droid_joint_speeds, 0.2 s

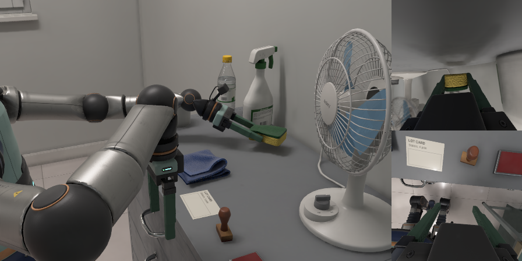R joints 119 60 -101 117 -71 96 -123, 365 -249 64, -1 0 -100, 1 -100 0, 80. L joints 74 13 -59 43 85 -32 152, 763 50 42, 72 -58 -38, 62 78 -1, 46. Torso joints 176. Camera 193 -833 513, 35 84 -40, 92 -39 -1

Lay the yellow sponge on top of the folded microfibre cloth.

[-0.01, 0.00, -0.01, 0.01, -0.01, -0.01, 0.00, 0.00, 0.02, 0.63, -0.38, 1.20, -0.29, -0.04, 0.94, 0.44, 0.005]
